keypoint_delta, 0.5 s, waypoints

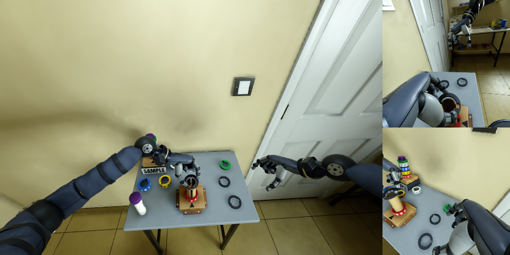R 266 500 304, -48 87 -14, -27 0 96, 51, tips 15 2 125, 15 92 125, 6 44 74, -10 40 66, -22 39 59. L 1 524 307, 31 87 -38, -85 9 -51, 26, tips 15 -17 124, 15 -72 125, 6 -45 64, -10 -42 57, -22 -42 52. Base. Camera 685, 0 64 77, 100 0 0

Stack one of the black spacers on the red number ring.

R500500500501500496499500505t500500500i500500500m500500500r500500500l500500500 L500508509512492498486496482t500495499i500505499m500500500r500499500l501500500 B500500500
